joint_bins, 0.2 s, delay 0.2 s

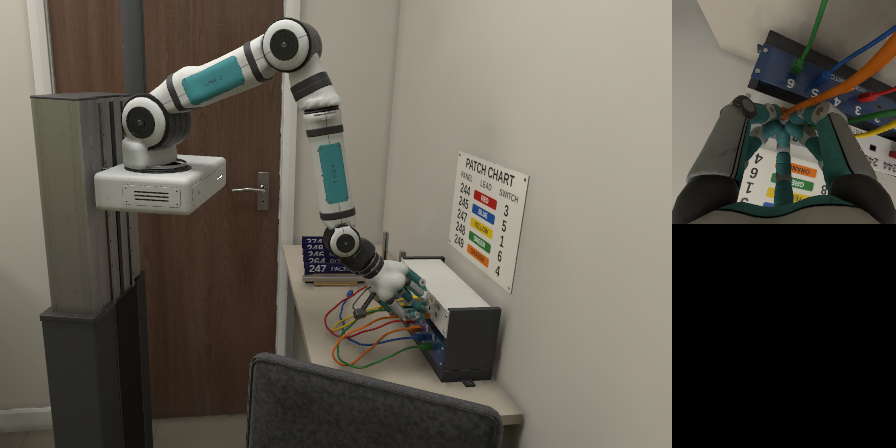R joints 12 55 112 -27 -38 -52, 675 -63 151, 75 12 -65, 19 90 39, 9, tips 0 -18 145, 16 2 143, 5 8 140, -7 8 141, -9 -5 140. Torso joints 868. Base. Camera 500 -1167 651, -2 96 -27, 100 4 5

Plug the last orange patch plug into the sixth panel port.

128 128 127 128 129 129 0 128 128 128 128 128 128 128 128 128 128 128 128 128 128 128 128 128 128 128
